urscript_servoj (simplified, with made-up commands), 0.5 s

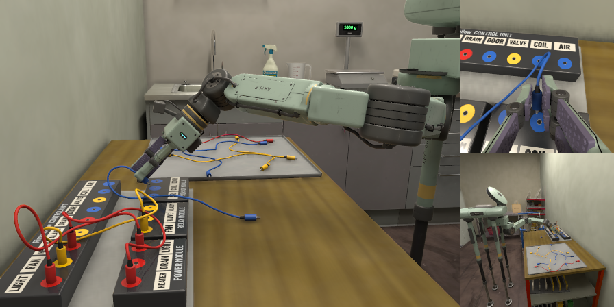R joints -57 98 86 107 121 67 -64, 878 43 86, 71 7 -70, 10 -99 0, 12. Torso joints 612. Base. Camera 768 894 357, -9 -96 -27, -100 9 0
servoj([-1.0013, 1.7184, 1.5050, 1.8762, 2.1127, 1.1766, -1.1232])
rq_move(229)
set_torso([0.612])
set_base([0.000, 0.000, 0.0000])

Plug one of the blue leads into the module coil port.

servoj([-1.0120, 1.7051, 1.5198, 1.9199, 2.1435, 1.1843, -1.1602])
rq_move(231)
